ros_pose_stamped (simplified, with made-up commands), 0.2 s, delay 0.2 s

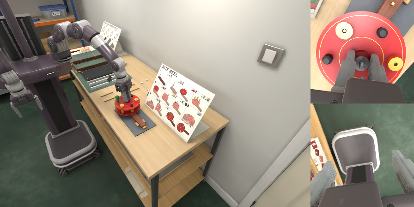R 334 -104 100, 0 0 -100, 0 -100 0, 94. L 570 399 109, 15 6 -99, 38 -92 0, 25. Base. Camera 1342 40 755, -62 46 -64, 60 80 0
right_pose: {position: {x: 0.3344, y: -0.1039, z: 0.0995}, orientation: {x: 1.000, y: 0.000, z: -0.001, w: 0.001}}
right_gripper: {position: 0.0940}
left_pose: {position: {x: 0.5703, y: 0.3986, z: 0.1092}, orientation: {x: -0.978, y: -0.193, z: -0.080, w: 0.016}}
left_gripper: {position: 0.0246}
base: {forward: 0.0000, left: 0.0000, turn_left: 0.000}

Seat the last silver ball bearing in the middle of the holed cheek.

right_pose: {position: {x: 0.3343, y: -0.1039, z: 0.0995}, orientation: {x: 1.000, y: 0.000, z: -0.001, w: 0.001}}
left_pose: {position: {x: 0.5690, y: 0.3982, z: 0.1098}, orientation: {x: -0.978, y: -0.193, z: -0.080, w: 0.016}}
left_gripper: {position: 0.0386}
